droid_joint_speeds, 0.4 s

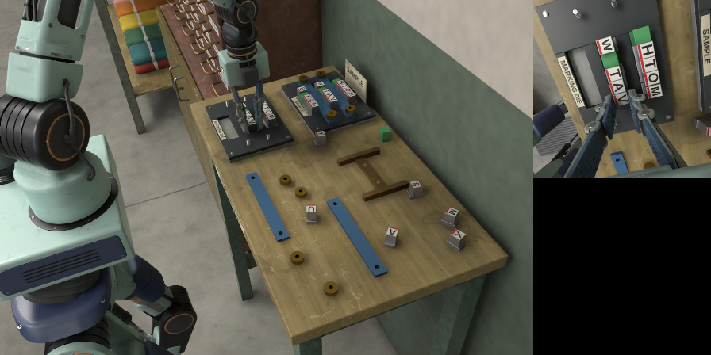R joints -44 36 -15 112 16 35 109, 415 240 908, -1 0 -100, 100 0 -1, 22. Torso joints 409. Base. Camera 182 -706 1622, 19 71 -68, 94 -34 -9

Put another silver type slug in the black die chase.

[-0.01, -0.02, -0.01, 0.00, -0.01, 0.02, 0.01, 0.78, 0.000, 0.000, 0.000, 0.000]
